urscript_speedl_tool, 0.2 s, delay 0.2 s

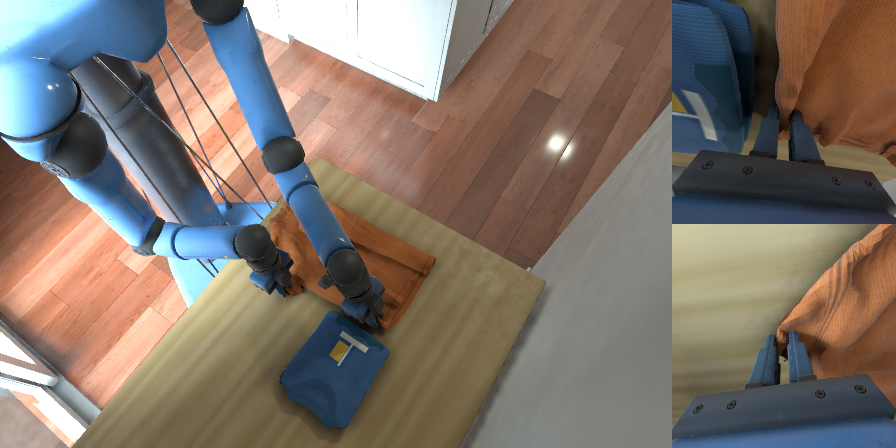R -184 1114 406, 14 99 -9, 55 0 84, 16. L 38 1116 329, 28 94 -19, 56 0 83, 18. Base. Camera 1135, -4 89 46, 100 5 0

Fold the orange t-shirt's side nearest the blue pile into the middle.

speedl(in_tool([0.000, 0.012, 0.000, 0.00, 0.00, 0.00]), a=5) # right
rq_move(252) # right
speedl(in_tool([0.000, 0.010, 0.000, 0.00, 0.00, 0.00]), a=5) # left
rq_move(240) # left
set_base([0.000, 0.000, 0.00])
